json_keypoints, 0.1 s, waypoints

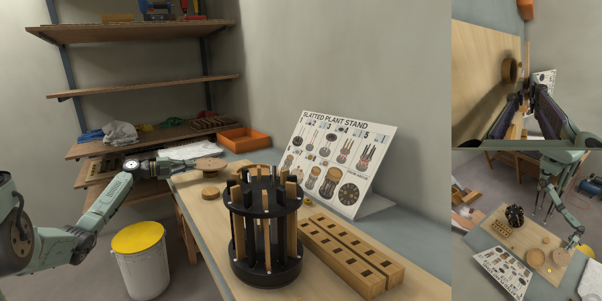R 648 597 878, 99 0 -11, 11 0 99, 8. Base. Camera 532 -453 1272, 24 92 -31, 95 -28 -9
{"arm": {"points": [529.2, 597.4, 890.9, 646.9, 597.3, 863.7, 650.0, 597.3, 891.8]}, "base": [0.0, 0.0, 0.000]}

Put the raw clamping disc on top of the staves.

{"arm": {"points": [530.8, 548.8, 953.3, 647.8, 529.4, 932.5, 649.6, 529.2, 952.5]}, "base": [0.4, 0.1, -0.001]}
